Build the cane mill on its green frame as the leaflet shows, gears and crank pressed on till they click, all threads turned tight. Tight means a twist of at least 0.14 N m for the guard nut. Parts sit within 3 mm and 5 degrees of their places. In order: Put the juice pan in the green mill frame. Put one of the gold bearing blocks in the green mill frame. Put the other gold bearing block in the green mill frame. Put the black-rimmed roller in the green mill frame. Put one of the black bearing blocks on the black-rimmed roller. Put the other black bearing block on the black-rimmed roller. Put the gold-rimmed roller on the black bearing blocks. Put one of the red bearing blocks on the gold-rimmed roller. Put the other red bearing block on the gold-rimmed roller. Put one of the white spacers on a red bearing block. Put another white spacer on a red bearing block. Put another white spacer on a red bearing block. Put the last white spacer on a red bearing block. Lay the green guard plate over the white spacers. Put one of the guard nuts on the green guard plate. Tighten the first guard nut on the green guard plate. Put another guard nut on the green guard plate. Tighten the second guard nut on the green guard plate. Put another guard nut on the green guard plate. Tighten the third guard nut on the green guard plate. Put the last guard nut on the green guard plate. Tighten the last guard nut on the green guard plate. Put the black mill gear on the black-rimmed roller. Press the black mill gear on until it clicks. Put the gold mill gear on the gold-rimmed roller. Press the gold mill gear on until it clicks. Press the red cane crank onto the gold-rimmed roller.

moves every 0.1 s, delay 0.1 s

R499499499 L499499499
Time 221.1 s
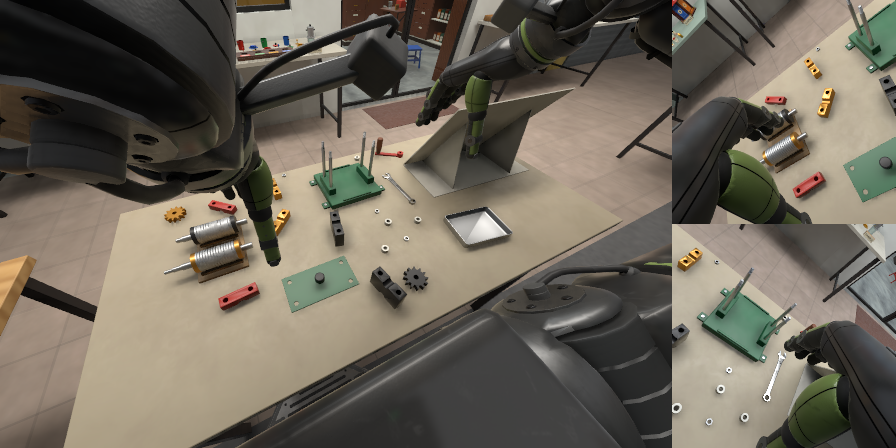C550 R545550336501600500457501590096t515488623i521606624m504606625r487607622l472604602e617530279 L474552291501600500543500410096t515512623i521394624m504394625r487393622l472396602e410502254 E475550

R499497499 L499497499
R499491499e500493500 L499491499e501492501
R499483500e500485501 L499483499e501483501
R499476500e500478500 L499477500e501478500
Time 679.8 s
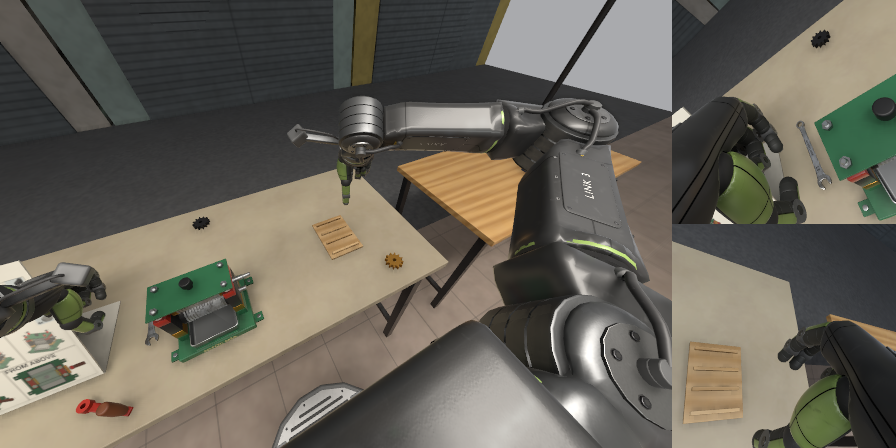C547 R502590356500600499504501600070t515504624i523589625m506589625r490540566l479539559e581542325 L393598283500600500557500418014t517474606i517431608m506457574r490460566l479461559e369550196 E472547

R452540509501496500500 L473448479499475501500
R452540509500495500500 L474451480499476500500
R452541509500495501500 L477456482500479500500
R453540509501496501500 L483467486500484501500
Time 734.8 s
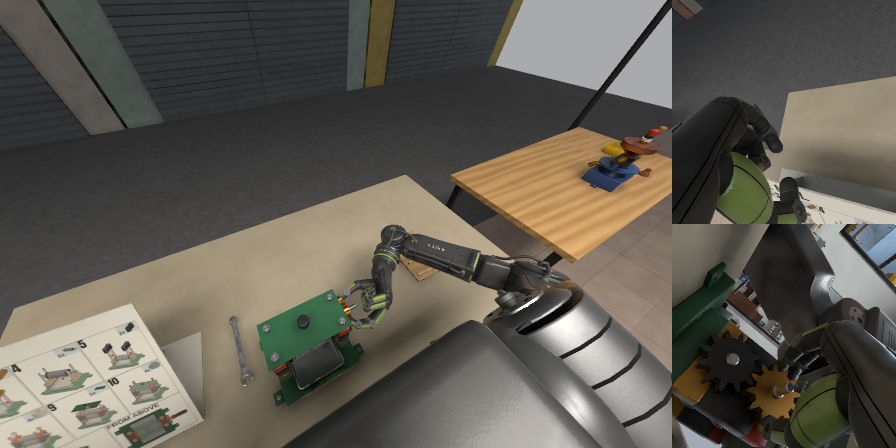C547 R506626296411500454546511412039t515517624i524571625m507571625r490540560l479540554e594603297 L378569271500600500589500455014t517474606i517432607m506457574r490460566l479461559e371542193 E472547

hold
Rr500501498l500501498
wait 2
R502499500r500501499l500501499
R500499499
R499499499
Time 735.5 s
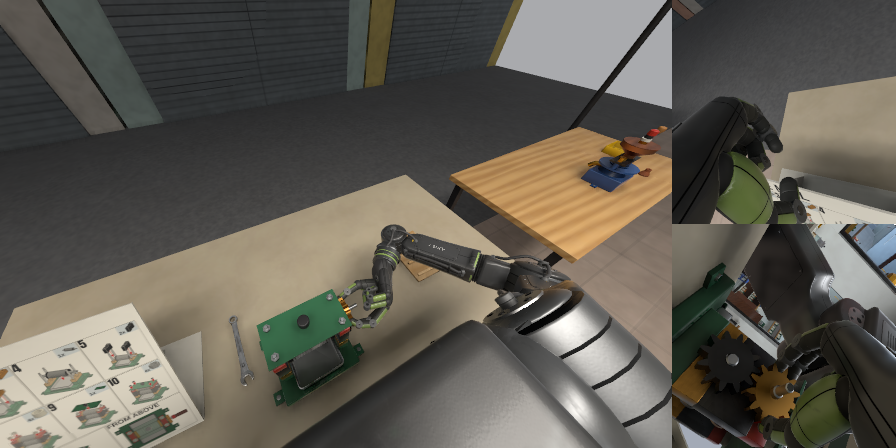C547 R506626296411500454546511412039t515517624i524571625m507572625r490541557l478541551e594603297 L378569271500600500589500455014t517474606i517432607m506457574r490460566l479461559e371542193 E472547

R499499498t502525494i498486497m499488496r500501500
Rt500509499i500495499m500496499r499500500
Rt500499500i500501500m500501500r500499500
Rt500497500i500503500m500503500r500499500
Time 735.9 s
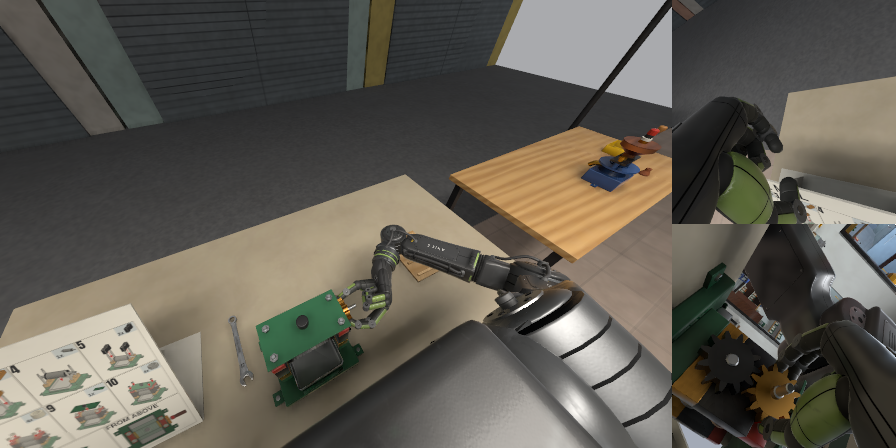C547 R505626296411500454546511412041t515516624i524572626m507572625r490542556l478542551e593603297 L378569271500600499589500455014t517474606i517432607m506457574r490460566l479461559e370542193 E472547

Rt500496500i500505500m500505500
Rt500492500i500511500m499511500r500499502l500500503
Rt500494499i500511499m499509500r500499506l500499503
R500499499t500498500i500506500m499505500r500499505l501498506
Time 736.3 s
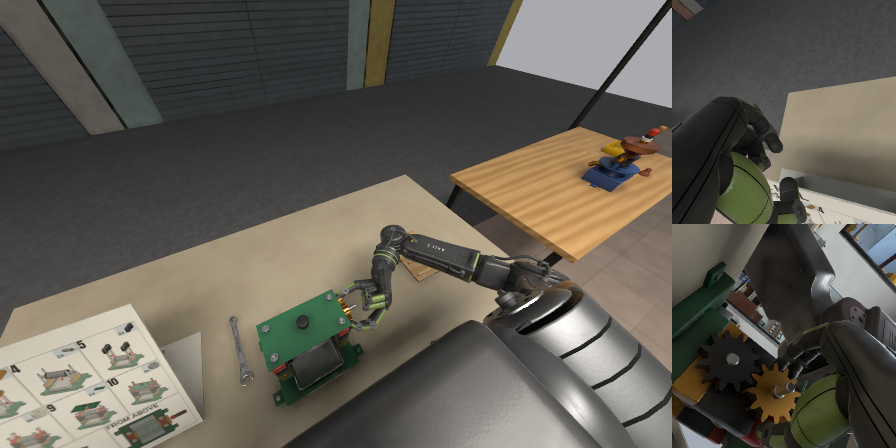C547 R505626296411500454546511412052t515511625i524578626m507578625r490541557l478542551e593603297 L378569271500600500589500455014t517474606i517432607m506457574r490460566l479461559e371542193 E472547

Rt500502500i499500500l500499503
Ri500498500r500501504
Rt500502500l500500502
hold
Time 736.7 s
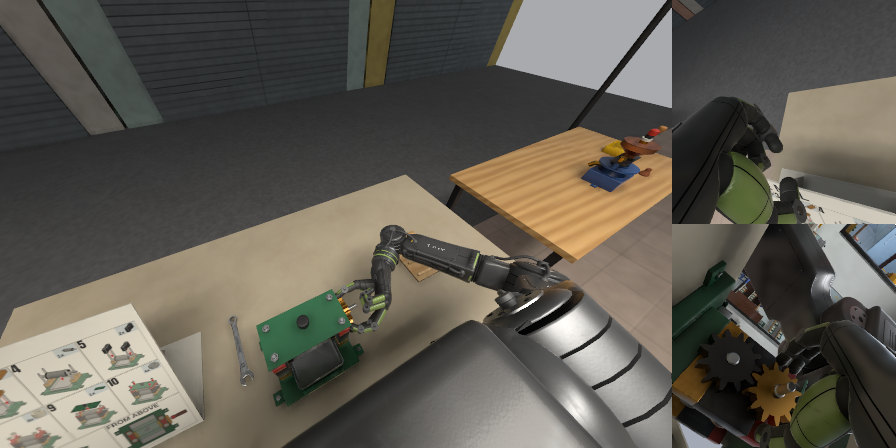C547 R505626296411500454546511412059t515510624i524583625m506583625r490540562l478540556e593603297 L378569271500600500589500455014t517474606i517432607m506457574r490460566l479461559e371542193 E472547

Rr500500502
Rl500500501 Li500500501
Lt500502504i500497506m500500504
Lt500512513i500485515m499495522
Rl501499501 Lt500526517i503472516m498476542
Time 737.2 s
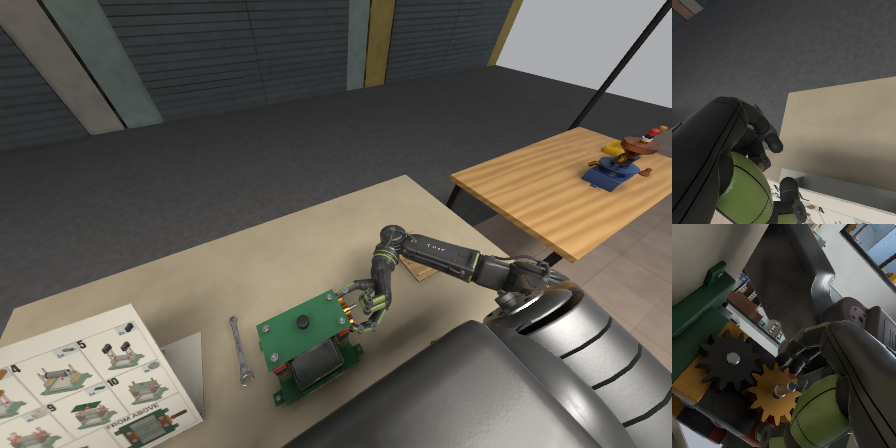C547 R505626296411500454546511412058t515510624i524583625m506583625r490541566l478540558e593603297 L378569271500600500589500455015t517474607i517431610m506457575r490460566l479461559e371542193 E472547

Lt500532512i506469509m499445544
Lt500524504i505482502m500445526
Lt498512499i504492498m502465506
Lt498505498m502485499
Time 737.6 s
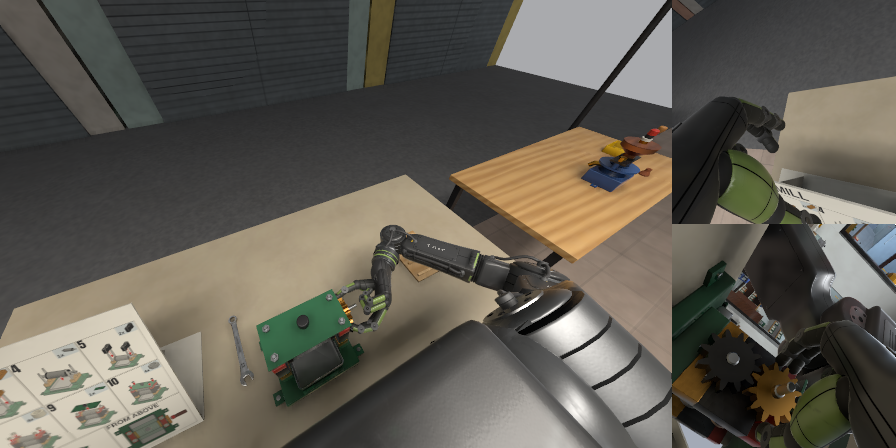C547 R505626296411500454546511412058t515510624i524583625m506583625r490541566l479539559e593603297 L378569271500600500589500455089t517507624i522397625m505409626r490460566l479461559e371542193 E472547

Lt498503499m501494500
hold
hold
hold
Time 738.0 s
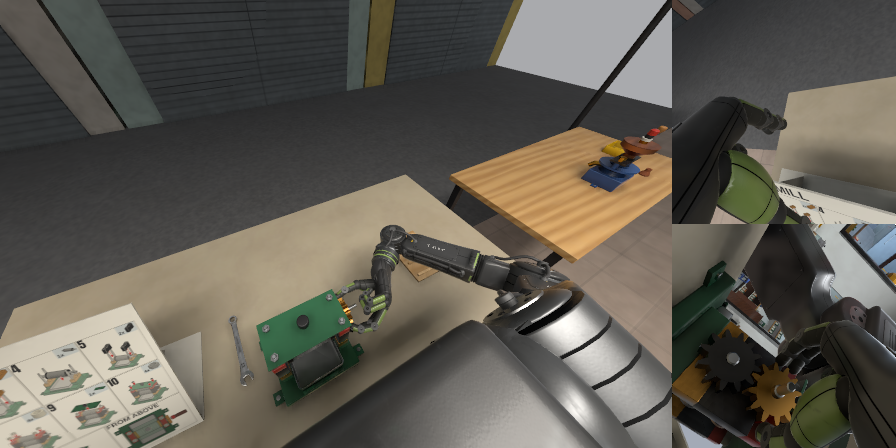C547 R505626296411500454546511412058t515510624i524583625m506583625r490541566l479539559e593603297 L378569271500600500589500455096t515512623i523399626m506394625r490460566l479461559e371542193 E472547

R510499504 L501506499t500486502i500506500m500508500
R519499509500499500500 L501513499t500483502i500509500m500512500
R522497514503496501500 L501513499t500485501m500511500
R521492518508493501500 L500510499t500490500i501508499m500512500
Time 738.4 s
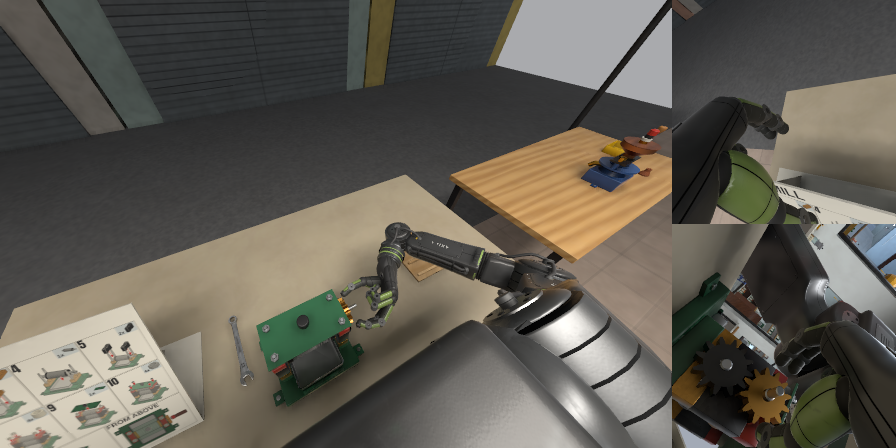C547 R510626299412500453547512412058t515510624i524583625m506583625r490541566l479539559e595601297 L378573271500600499589500455078t515498625i523406626m506403625r490460566l479461559e371543193 E472547

R516485521514487502500e495486520 L500505499t500490500i501510500m500512500
R510479522519482502500e490479529 Lt500488500i500511500m500512500
R505476522520481502500e487476531 Li500512500m500512500
R503477519520482502500e488474528 Lt500496499i500502499m500503499r500500499
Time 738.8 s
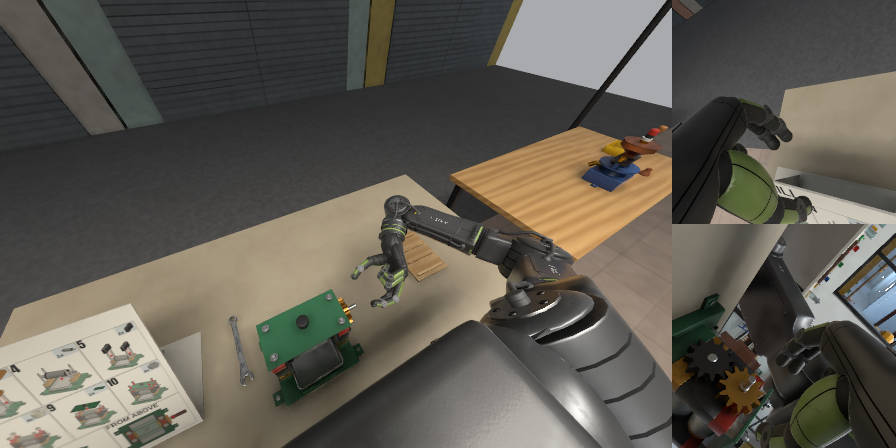C547 R516619307423510436563532429058t515510624i524583625m506583625r490541566l479539559e593595305 L378575271500600499589500455052t515485625i524418626m506418626r490460566l479461559e370544192 E472547

R503478518520481502500e489465529 Lt501480496i499510499m500510498r500500497l500500498
R503477517519481502500e491456528 L501499498t500497500i500503500m500503500r500500499l500501500
R503477518519482503500e491454524 Lt501481495i499513498m500512497r500500499l500500499
R503476519520482503500e490454520 Lt499509501i500498500m500499501r500500502l500500501
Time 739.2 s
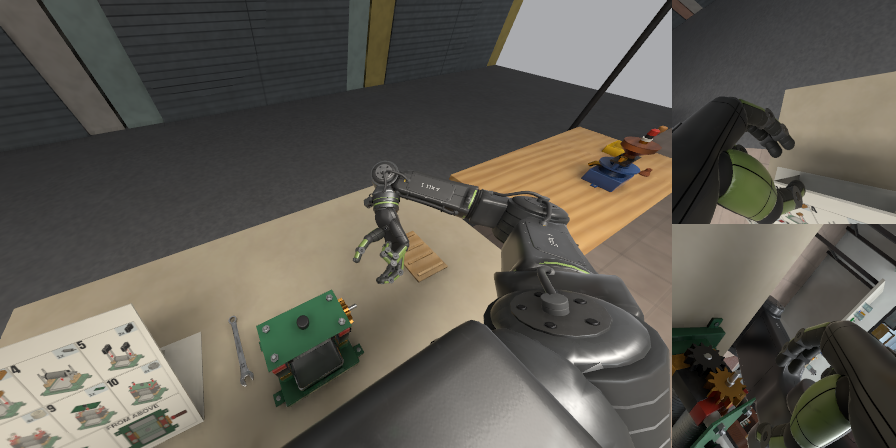C547 R518610315443528423577551461058t515510624i524583625m506583625r490541566l479539559e588580317 L378575271500600499589500455032t515474623i523427625m506426625r490460565l479461559e371544191 E472547

R503475519521481502500e491455515 Lm500497501l500500501
R503473520523479503500e492455511 Li501494501
R503472520524478503500e492459507 Lt500505501e500500501
R503472520524478503500e494463503
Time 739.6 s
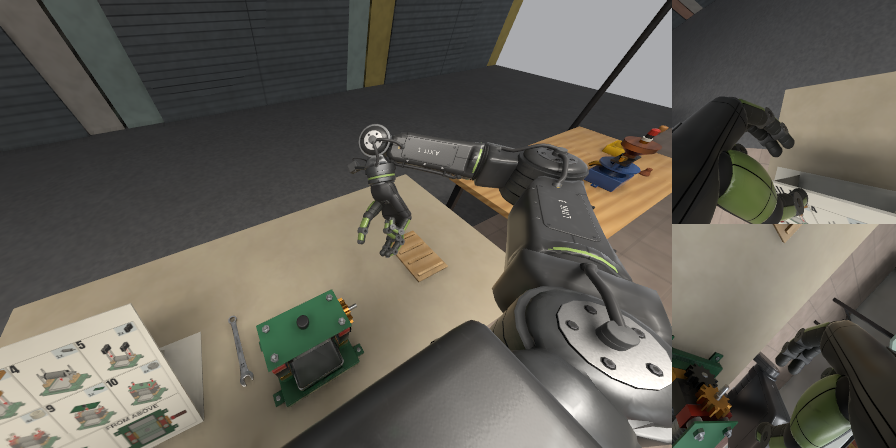C547 R520600324465552422580560504058t515510624i524583625m506583625r490541566l479539559e584559324 L378574271500600499589500455041t514481624i524425625m506425625r490460566l479461559e371544191 E472547

R503471520524477503500e497468500
R504471520524477503500e500472497
R504471519524478503500e502471494
R504472519525478503500e506470490
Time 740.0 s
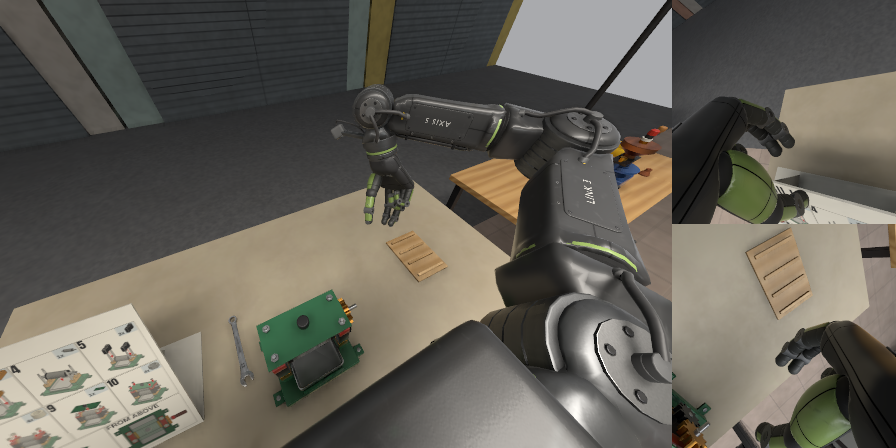C547 R523589334487577437567553551058t515510624i524583625m506583625r490541566l479539559e583545324 L378575271500600500589500455042t515482624i524425625m506425625r490460566l479461559e371544191 E472547

R505473518525478503500e511473486
R505472517524477503500e515482485
R505473517524477503500e517494486
R505474517524478503500
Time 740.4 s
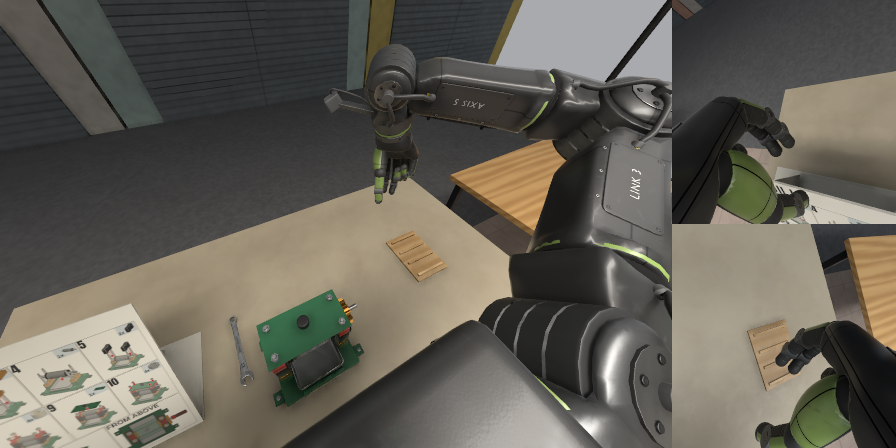C547 R525578343499594467541530586058t515510624i524583625m506583625r490541566l479539559e588534319 L378575271500600500589500455042t515482624i524425625m506425625r490460566l479461559e371544192 E472547

R506476516522480502500
R505481512517484502500
R503487508512489502500
R502493504507494501500
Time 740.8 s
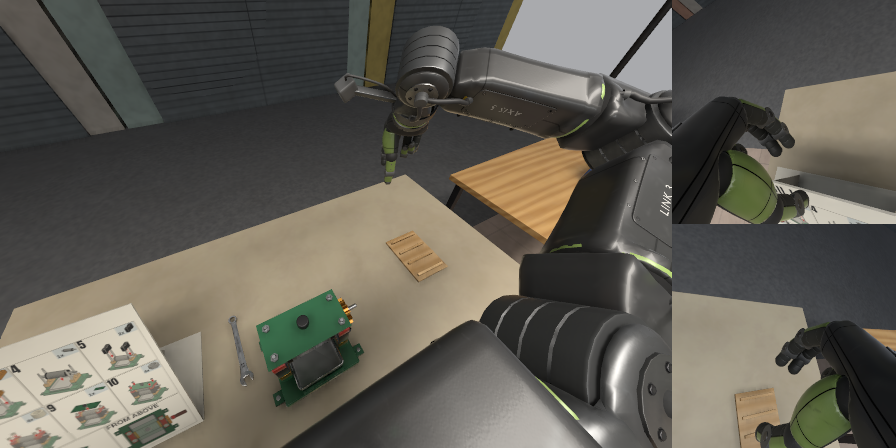C547 R527570351501600496514504599058t515510624i524583625m506583625r490541566l479539559e596536313 L378575271500600500589500455042t515482624i524425625m506425625r490460566l479461559e370544192 E472547

hold
R500498499
hold
hold
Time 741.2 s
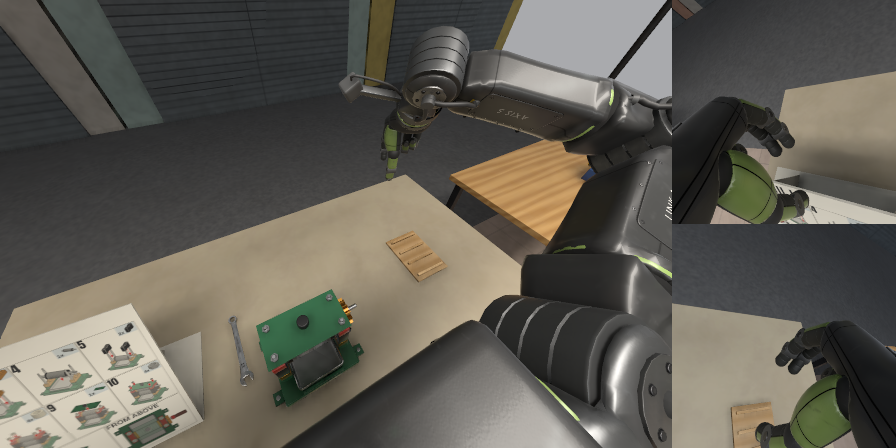C547 R527569352501600500511500599058t515510624i524583625m506583625r490541566l479539559e598538312 L378575271500600499589500455042t515482624i524425625m506425625r490460566l479461559e371544192 E472547

hold
hold
R501500498
hold
R501499499
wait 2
B499500500
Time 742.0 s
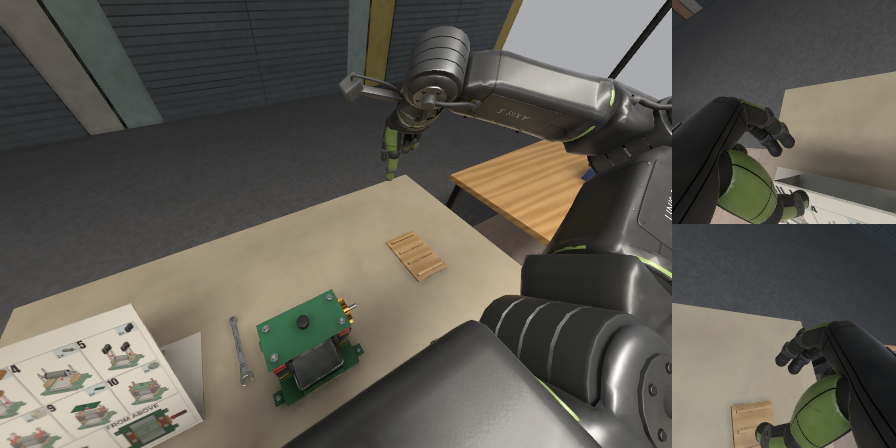C547 R527569352501600500511500599058t515510624i524583625m506583625r490541566l479539559e598538312 L378575271500600500589500455042t515482624i524425625m506425625r490460566l479461559e370544192 E472547

B492500500
B480500500
L502497495 B468500501
B457501501
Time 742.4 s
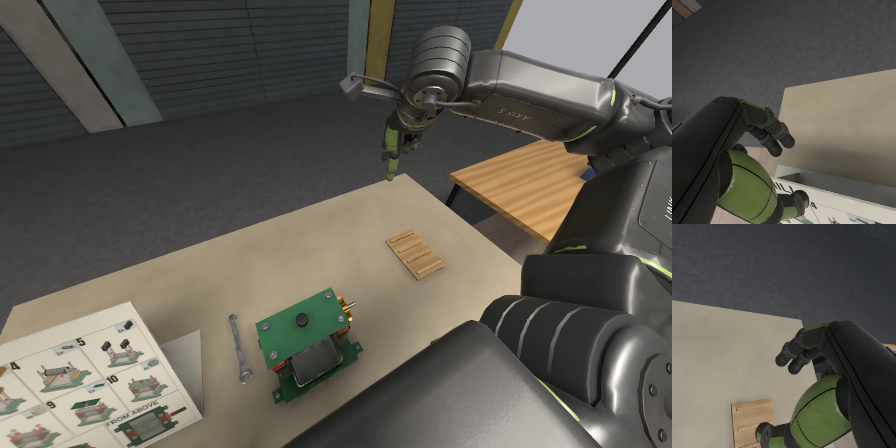C547 R528569351501600500511500599058t515510624i524583625m506583625r490541566l479539559e599538309 L378575270500600499589499455042t515482624i524425625m506425625r490460566l479461559e372544189 E472547

B449501501
B443501500
B441500500
B440500501
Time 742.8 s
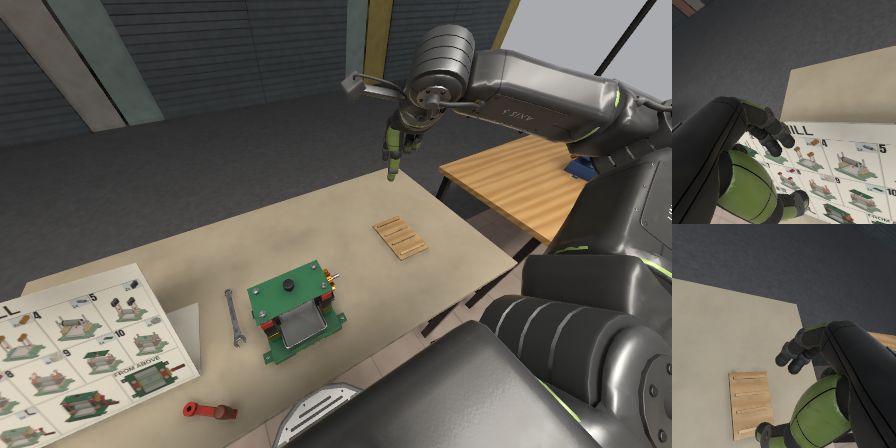C547 R528568351500600501511499599058t515510624i524583625m506583625r490541566l479539559e599538312 L378574270500600500589500455042t515482624i524425625m506425625r490460566l479461559e371544191 E472547

B443501501
B448501501
B455500500
B464500500
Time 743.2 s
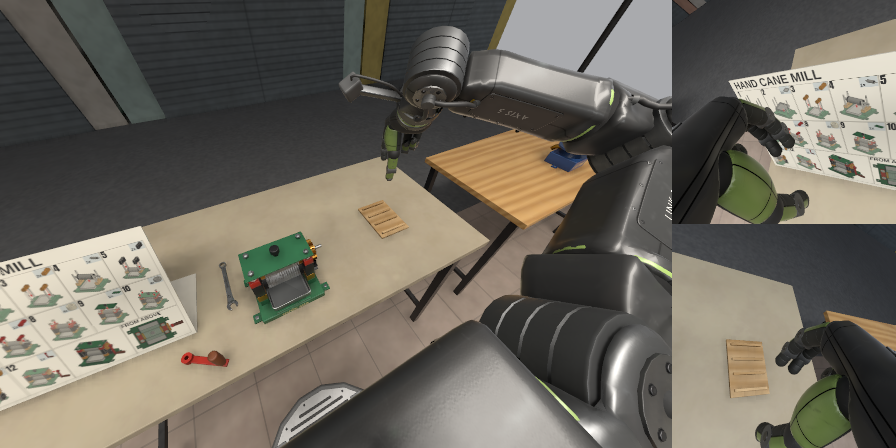C547 R527569352500600500511500599058t515510624i524583625m506583625r490541566l479539559e597538313 L377574271500600500589500455042t515482624i524425625m506425625r490460566l479461559e370544192 E472547

B474501500
B486500501
hold
hold
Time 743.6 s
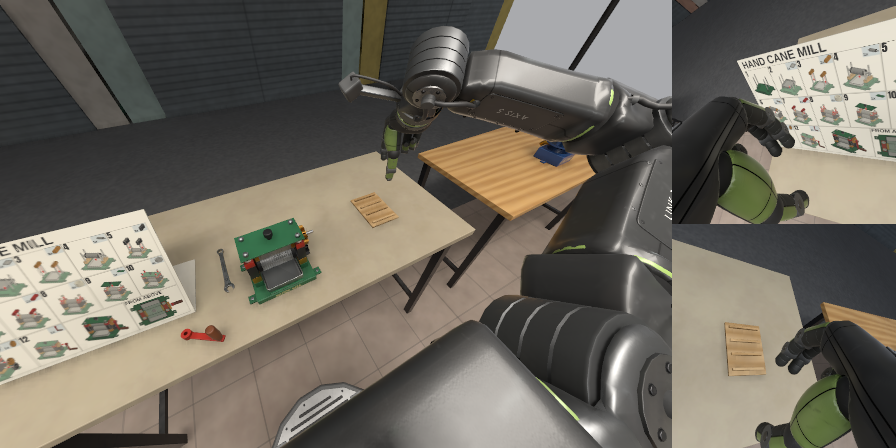C547 R527568352500600501511499599058t515510624i524583625m506583625r490541566l479539559e597538314 L377574272500600500589500455042t515482624i524425625m506425625r490460566l479461559e370544194 E472547

hold
hold
hold
hold
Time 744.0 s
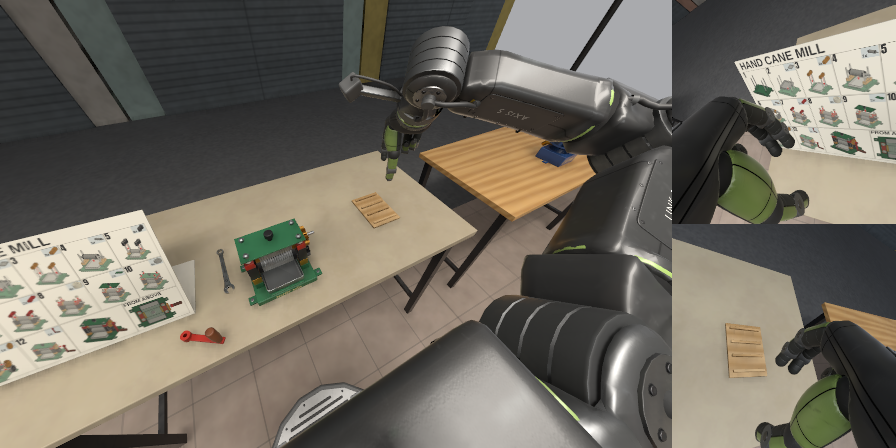C547 R527569352501600500511500599058t515510624i524583625m506583625r490541566l479539559e598538311 L378575271500600499589500455042t515482624i524425625m506425625r490460566l479461559e371544191 E472547

hold
hold
hold
L506517503500509500500
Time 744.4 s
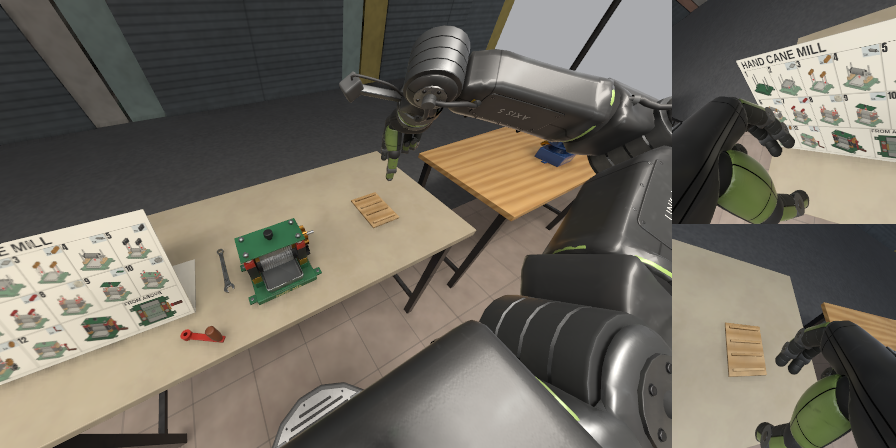C547 R527569352500600500511500599058t515510624i524583625m506583625r490541566l479539559e598538312 L378574271500600500589500455042t515482624i524425625m506425625r490460566l479461559e370544192 E472547

L512535507500518500500
L516549509500525500500
R501498498 L519557512501529499500
L520561513501531499500
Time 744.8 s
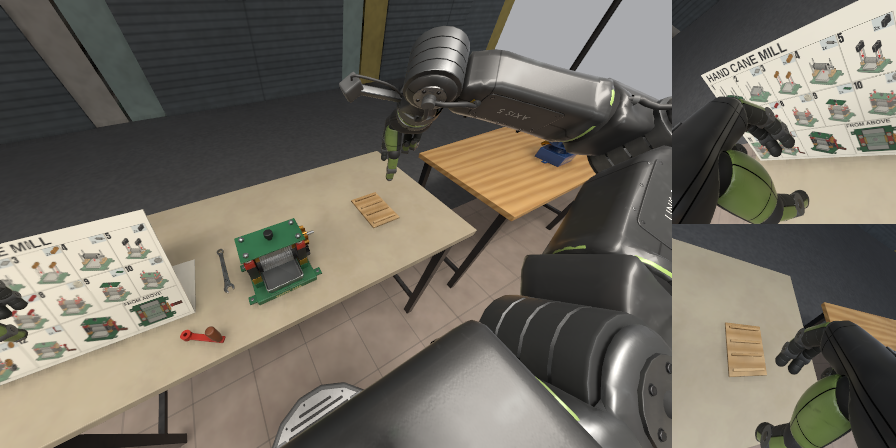C547 R527569352501600500511500599058t515510624i524583625m506583625r490541566l479539559e598538312 L382588274500600499576500435042t515482624i524425625m506425625r490460566l479461559e370549189 E472547

L521562514501532500500
L520562514501531500500e498513506
L521562514501532499500e498512514
L520559513501531499500e497511519
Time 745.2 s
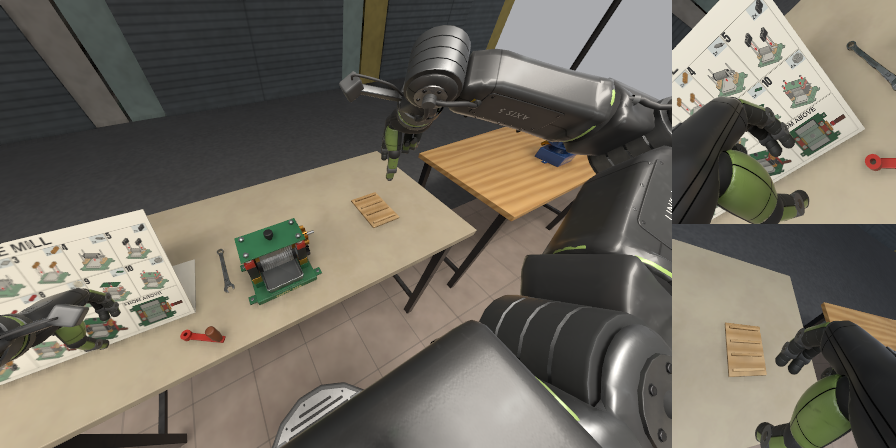C547 R527569352501600500511500599058t515510624i524583625m506583625r490541566l479539559e598538312 L390616281500600499538499408042t515482624i524425625m506425625r490460566l479461559e370556189 E472547

L518556512501528500500
L513542509501521500500
L509529505501515500500
L504513502501507500500
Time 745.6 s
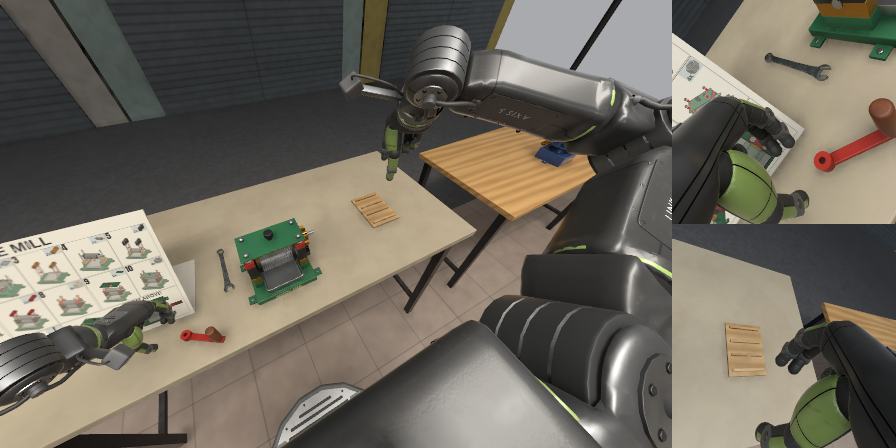C547 R527569352501600500511500599058t515510624i524583625m506583625r490541566l479539559e598538312 L397639286500600499498499400042t515482624i524425625m506425625r490460566l479461559e369561198 E472547

hold
hold
hold
hold
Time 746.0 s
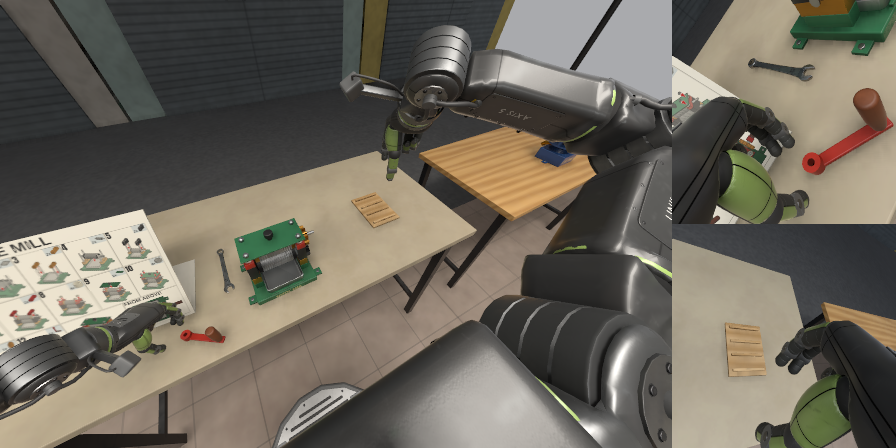C547 R527569351501600500511500599058t515510624i524583625m506583625r490541566l479539559e598538312 L398643287500600500492500400042t515482624i524425625m506425625r490460566l479461559e369562200 E472547

L500499500
L500499501
hold
hold
hold
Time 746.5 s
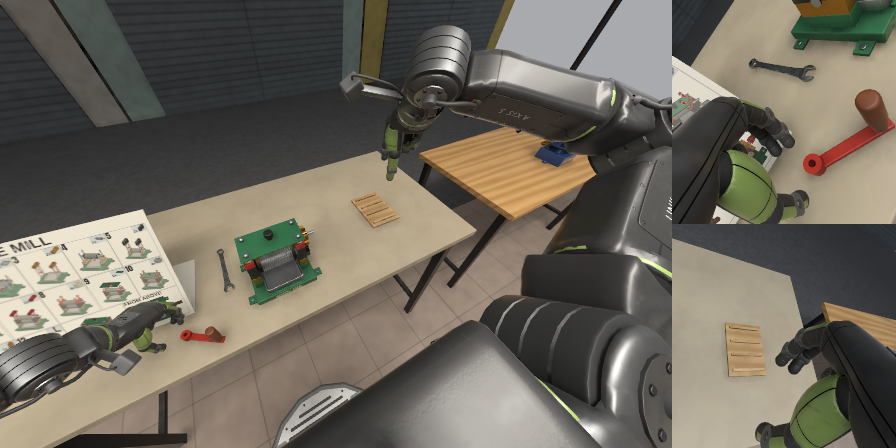C547 R527569352501600500511500599058t515510624i524583625m506583625r490541566l479539559e598538312 L398643287500600500492500400042t515482624i524425625m506425625r490460566l479461559e369562200 E472547

L504508503
L508518506
L508523505
L507522504
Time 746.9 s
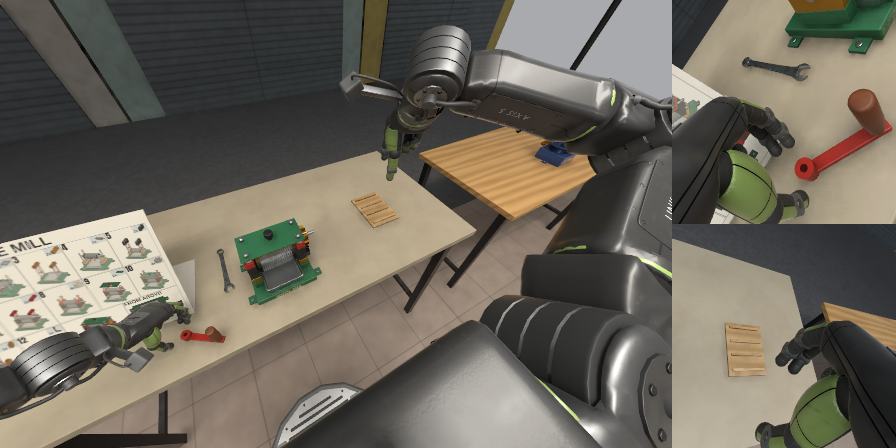C547 R527569352501600500511500599058t515510624i524583625m506583625r490541566l479539559e598538312 L400648289500600500492500400042t515482624i524425625m506425625r490460566l479461559e369564204 E472547

L504516501
L501509499
L500503499
hold
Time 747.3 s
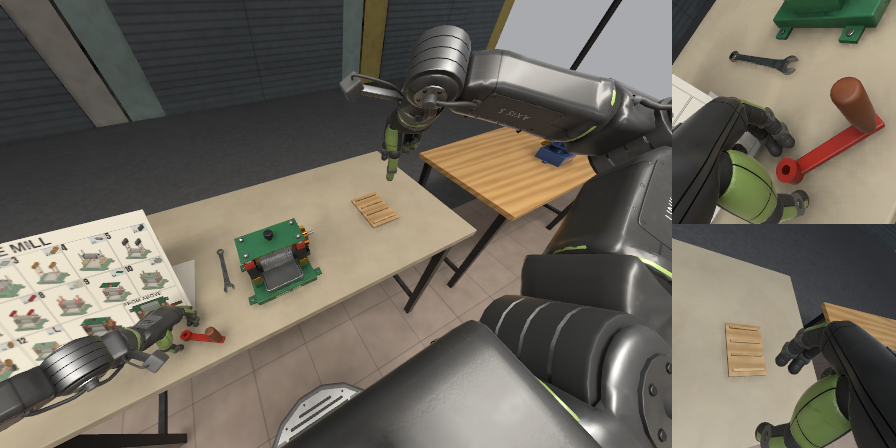C547 R527569351501600500511500599058t515510624i524583625m506583625r490541566l479539559e598538311 L401655290500600499492499400042t515482624i524425625m506425625r490460566l479461559e370569207 E472547

hold
Lt500494500i500504500m500505500
hold
Lt500494500i500505500m500505500
Lt500495500i500504500m500505500
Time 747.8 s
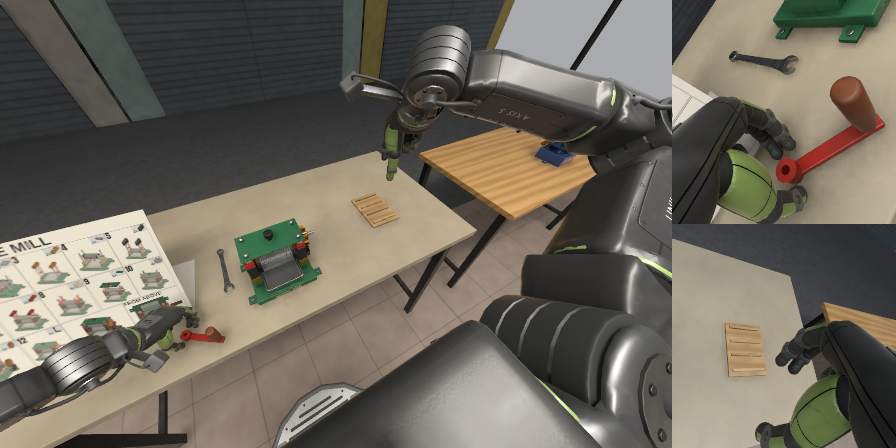C547 R527569351501600500511500599058t515510624i524583625m506583625r490541566l479539559e598538311 L401655290500600500492500400033t515477625i524428625m506429625r490460566l479461559e370569207 E472547

Lt500495500i500504500m500505500
Lt500496500i500504500m500505500
Lt500495500i500504500m500505500
Lt500495500i500504500m500505500
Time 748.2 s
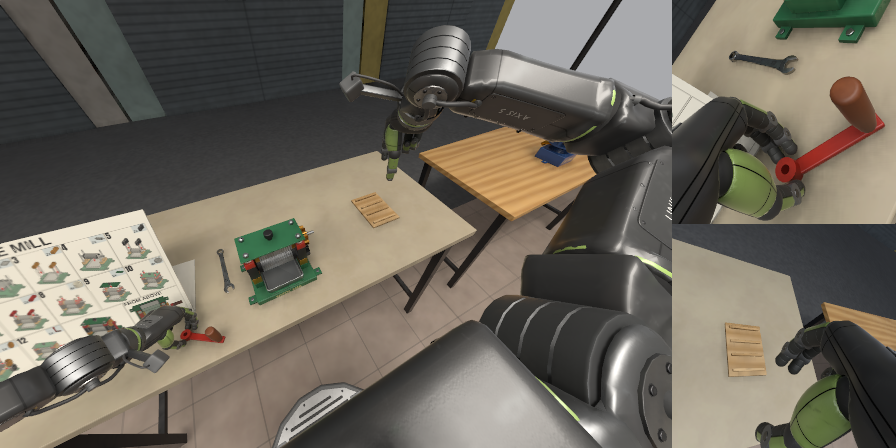C547 R527569351501600500511500599058t515510624i524583625m506583625r490541566l479539559e598538312 L401655290500600500492500400022t515472625i524433625m506435625r490460566l479461559e370569207 E472547

Lt500500499i500504500m500501500
Lt500501499i500504500
Li500505500m500499499
Li500505500
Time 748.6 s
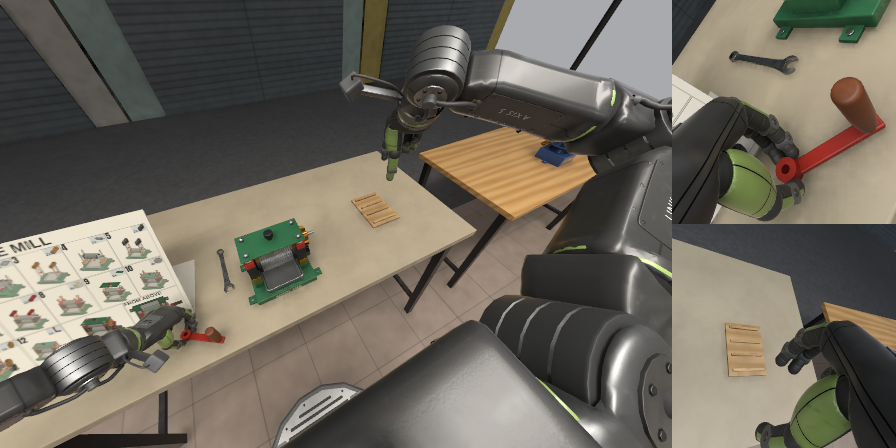C547 R527569351501600500511500599058t515510624i524583625m506583625r490541566l479539559e598538312 L401655290500600500492500400019t515472624i524438625m506436626r490460566l479461559e370569207 E472547

Li500503500
Lt501490498i499503499m500505499r500500499l500500499
Lt502483495i498506497m500508497r500500497l501500497
Lt502480494i498508497m500509497
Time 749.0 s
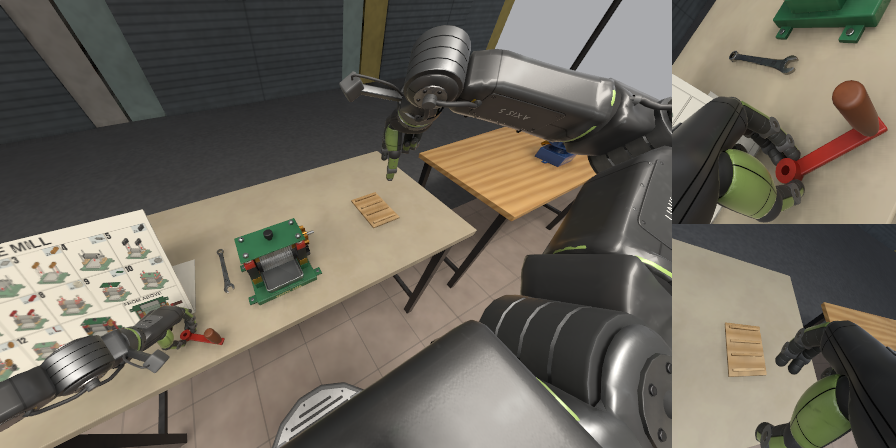C547 R527569351501600500511500599058t515510624i524583625m506583625r490541566l479539559e598538312 L401655290500600500492500400017t515471624i524440626m506437625r490460566l478461559e370569207 E472547

Lt502483495r500500497l501499497
Lt502483495i498509497r500500497l501499497
Lr500500497
L500495499r500500497l500500498
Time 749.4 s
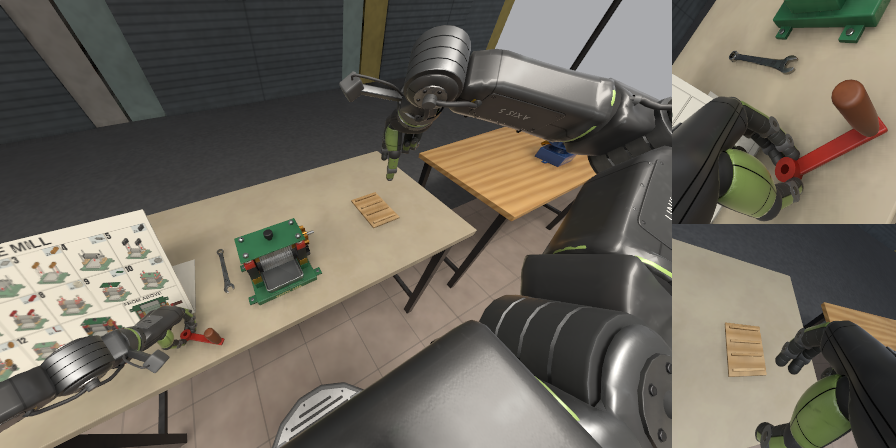C547 R527569351501600500511500599058t515510624i524583625m506583625r490541566l479539559e598538312 L401655290500600500492500400015t514469624i523440625m506438625r490460562l479460555e370569207 E472547

L500490499
L500485499i499509497r500499497l500500498
L500482499
L500483499t503480493i498510496m499510496l500499498
